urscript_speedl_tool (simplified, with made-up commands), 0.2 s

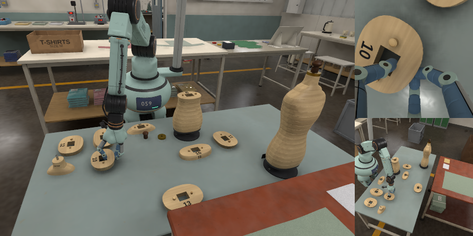R -250 607 722, -12 99 -4, 93 13 34, 18, tips 0 -37 146, 6 4 144, -5 4 145. Base. Camera 635, 2 49 87, 100 -3 0

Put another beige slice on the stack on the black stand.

speedl(in_tool([0.028, 0.079, -0.147, 0.00, 0.07, 0.55]), a=5)
rq_move(225)
set_thumb([0.000, 0.000, 0.000])
set_index([0.000, 0.000, 0.000])
set_middle([0.000, 0.000, 0.000])
set_base([0.000, 0.000, 0.00])
